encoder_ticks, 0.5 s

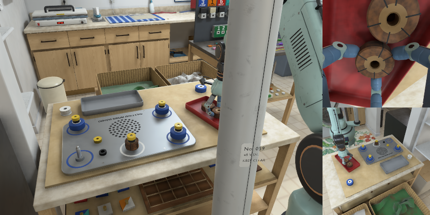R joints -6 31 97 -1 43 76, 495 53 28, 0 0 -100, 35 -94 0, 50, tips 0 -36 140, 28 16 136, -27 15 133. Torso joints 225. Base. Camera -303 317 524, 86 -3 -50, -4 -100 0
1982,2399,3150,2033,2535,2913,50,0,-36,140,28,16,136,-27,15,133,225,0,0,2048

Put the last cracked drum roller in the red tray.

1982,2398,3149,2033,2537,2912,79,0,-48,148,42,24,147,-44,25,147,225,0,0,2048
